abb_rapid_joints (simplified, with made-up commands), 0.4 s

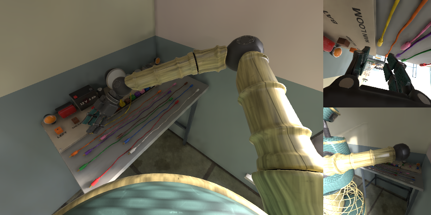R joints 101 8 70 104 -26 -36 103, 475 337 59, -53 62 -58, -76 -66 -2, 48. Torso joints 569. Base. Camera 130 3 567, 68 2 -74, 3 -100 0
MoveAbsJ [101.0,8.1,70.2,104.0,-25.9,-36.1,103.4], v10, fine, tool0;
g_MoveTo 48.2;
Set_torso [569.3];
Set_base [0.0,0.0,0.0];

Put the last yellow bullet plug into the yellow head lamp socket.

MoveAbsJ [100.4,10.8,69.9,109.7,-32.4,-25.7,96.1], v60, fine, tool0;
g_MoveTo 17.3;
